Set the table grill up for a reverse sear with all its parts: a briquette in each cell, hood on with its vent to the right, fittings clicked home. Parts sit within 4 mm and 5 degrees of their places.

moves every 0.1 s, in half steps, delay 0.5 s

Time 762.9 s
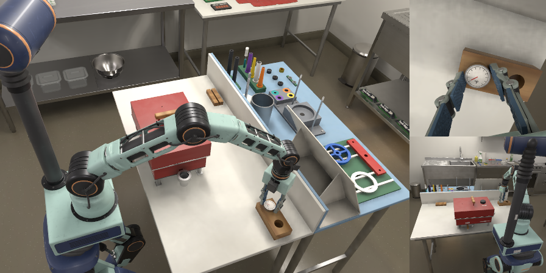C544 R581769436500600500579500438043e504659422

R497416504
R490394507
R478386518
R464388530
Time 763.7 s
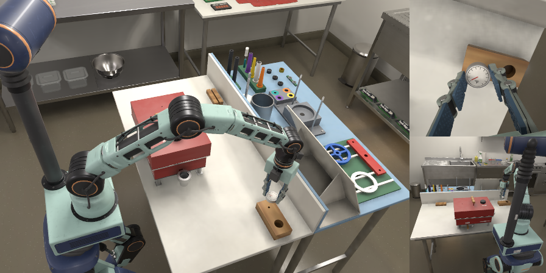C544 R580748437501600500579499438042e496648422

R406462579
R406470579
R406472579
R404472580
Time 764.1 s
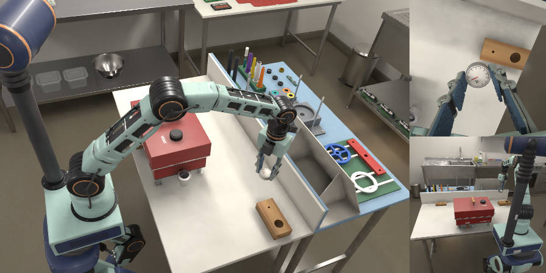C544 R567727448501600500579499438042e482635425

R404472580
R403472582
R403470582
R404470580502500504500
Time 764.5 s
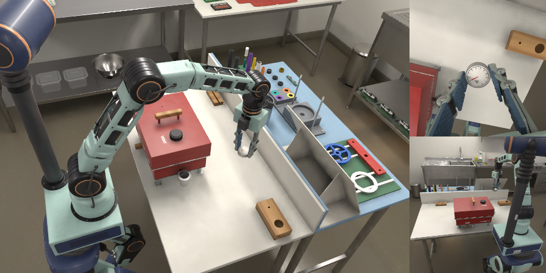C544 R546719465501600500579499438042e468626428

R406472579
R407474576
R406472579
R404470580
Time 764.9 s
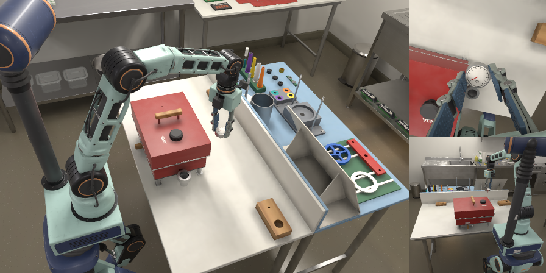C544 R525713483501600499579499438042e457622431

R405472582
R404478580
R406496579
R412518573
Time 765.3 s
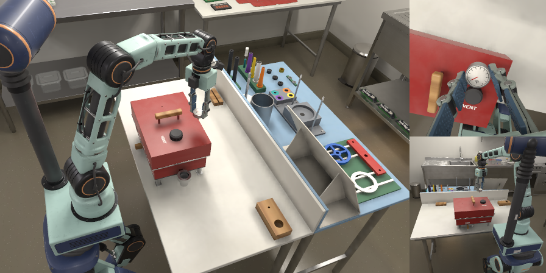C544 R505707500500600500579500438042e450621433

R438554553
R466580529
R488576511
R496554502
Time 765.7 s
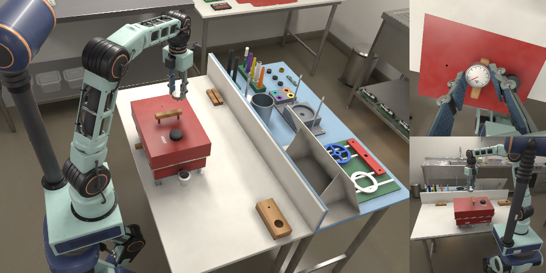C544 R483701518500600500579500438042e448622440

R501526497
hold
hold
hold
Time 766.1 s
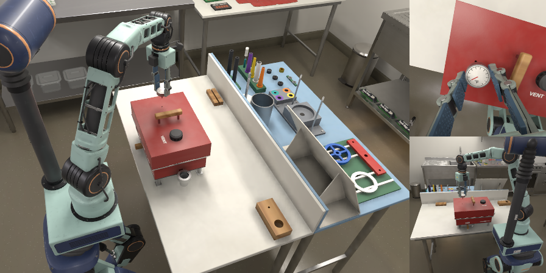C544 R472714528500600499579500438042e449625447

R501504502
R502510504499502498500
R502514504
R501516502
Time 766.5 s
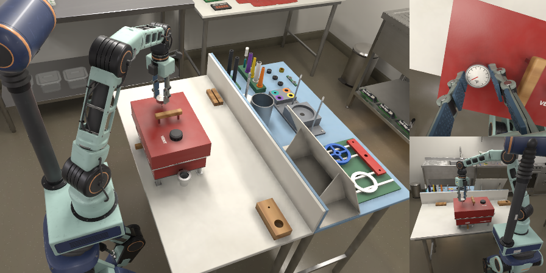C544 R472719528500600500579500438042e449625447

R500510500
R500504500
hold
hold
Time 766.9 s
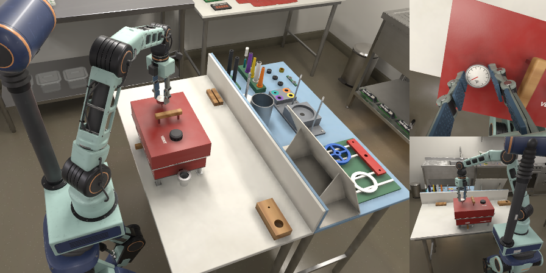C544 R472721529500600500578500437042e449625448

R500508500
R499518498
R499522498
R500524500
R500524500
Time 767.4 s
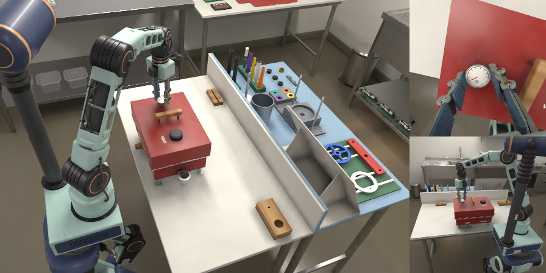C544 R472722529500600500578500437042e450626448

R500526500
R500524500
R500514500
hold
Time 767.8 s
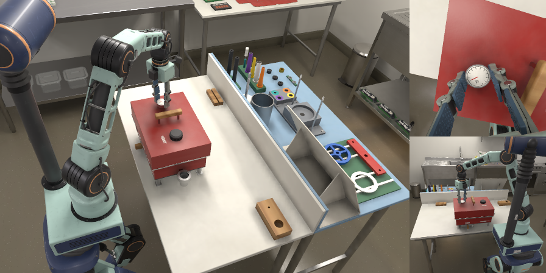C544 R472726528501600500578500437042e450626449

hold
R500508500
R500504500
R500502500
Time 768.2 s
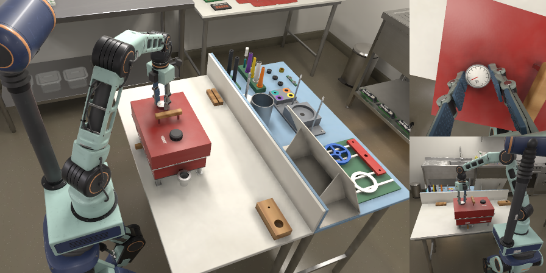C544 R472728528501600500578499438042e450627449

R500498500
hold
R500498500499500503500
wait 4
R500498500500500500514
hold
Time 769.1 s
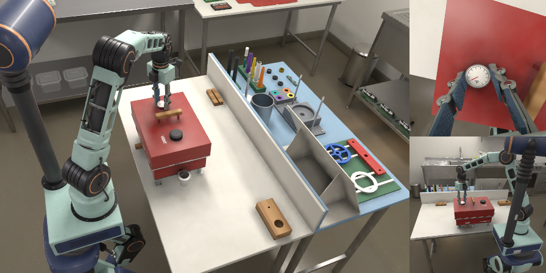C544 R472728528500600499578500438042e451627450

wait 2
R500490500
R499472498
R497448495
R494426489
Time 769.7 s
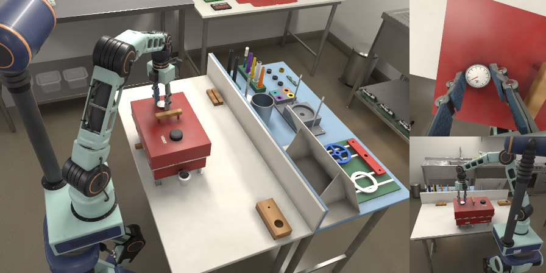C544 R472727528500600500578500438056e451627450

R490422476
R486428465
R485442463500500500540
R487460471498500501540
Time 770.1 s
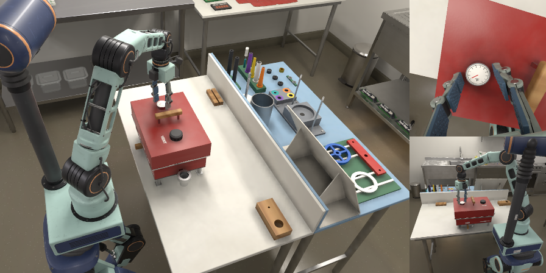C544 R472723528500600499578500437056e449625447

R493478483498500501540
R499492494498500501534
hold
hold
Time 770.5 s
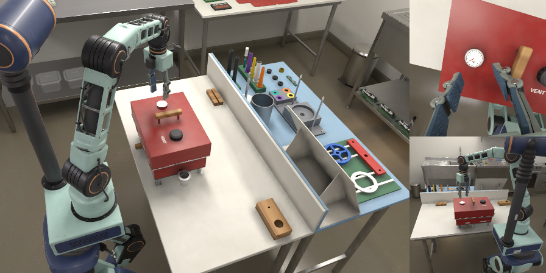C544 R469707522500600500578500438056e444621438

hold
hold
hold
hold
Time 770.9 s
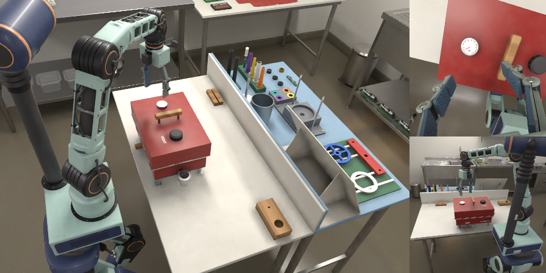C544 R468703519499600500578500438099e442620437

hold
hold
hold
hold
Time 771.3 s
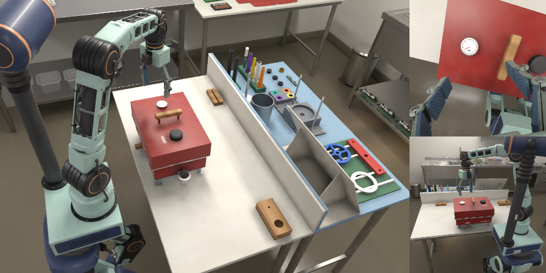C544 R468703519499600499578500438100e443620437

hold
hold
hold
hold
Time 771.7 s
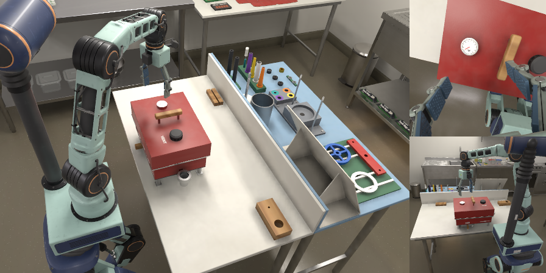C544 R468703519499600499578500438100e443620437

done
